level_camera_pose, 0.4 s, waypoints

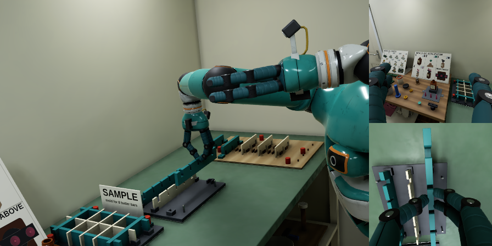R -5 472 1370, 3 100 -2, 85 -3 -53, 4, tips 0 -10 144, 12 11 146, -12 11 146. L 51 134 734, -98 7 21, 21 8 97, 126, tips 0 75 145, 12 -74 147, -12 -74 147. Base. Camera 1394, -3 25 97, 99 11 0
R499618592503600498585497447004t500500500i500500500m500500500 L513534433402507521521508597126t500500500i500500500m500500500 B500500500

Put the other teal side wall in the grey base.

R493625580503600497585496447000t500522488i500483493m500481491 L513533433402507521521508597126
